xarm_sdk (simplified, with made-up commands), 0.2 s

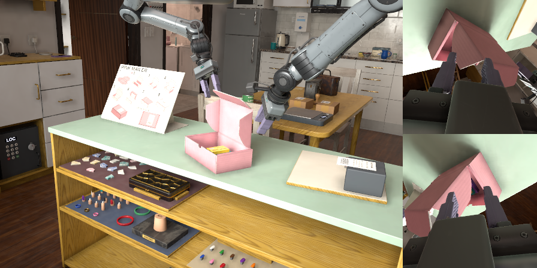R 189 -180 181, 15 52 -84, -56 -66 -51, 44. L 277 140 227, -13 -55 -83, 23 -83 51, 44. Base. Camera -761 -889 509, 66 69 -30, 73 -68 4
right.set_servo_cartesian([188.8, -180.4, 180.9, -148.9, 10.8, -33.7])
right.set_gripper_position(400)
left.set_servo_cartesian([277.3, 140.0, 227.0, 148.4, 13.5, 7.5])
left.set_gripper_position(397)
base.move(0.0, 0.0, 0.0)

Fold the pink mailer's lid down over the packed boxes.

right.set_servo_cartesian([219.3, -158.6, 190.8, -149.4, 15.9, -37.9])
left.set_servo_cartesian([285.0, 120.2, 194.0, 149.2, 15.9, 12.2])
base.move(-0.2, 0.1, 0.0)
